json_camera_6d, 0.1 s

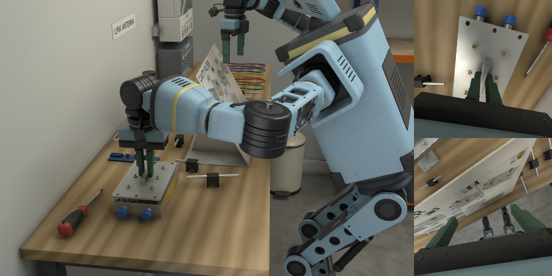R 87 -270 1415, 1 91 41, 43 -37 82, 110. L -152 83 1076, 1 91 42, -99 -6 14, 11. Base. Camera 1468, -1 -91 -41
{"right": {"position": [0.087, -0.270, 1.415], "rotation": [-0.902, -0.172, 0.396, 0.432, -0.373, 0.821], "gripper": 0.110}, "left": {"position": [-0.152, 0.083, 1.076], "rotation": [-0.157, 0.418, -0.895, -0.988, -0.061, 0.144], "gripper": 0.011}, "base": [0.000, 0.000, 0.000]}

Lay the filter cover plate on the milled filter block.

{"right": {"position": [0.087, -0.271, 1.415], "rotation": [-0.902, -0.172, 0.396, 0.432, -0.373, 0.822], "gripper": 0.110}, "left": {"position": [-0.151, 0.087, 1.079], "rotation": [-0.157, 0.418, -0.895, -0.988, -0.061, 0.144], "gripper": 0.000}, "base": [0.000, 0.000, 0.000]}
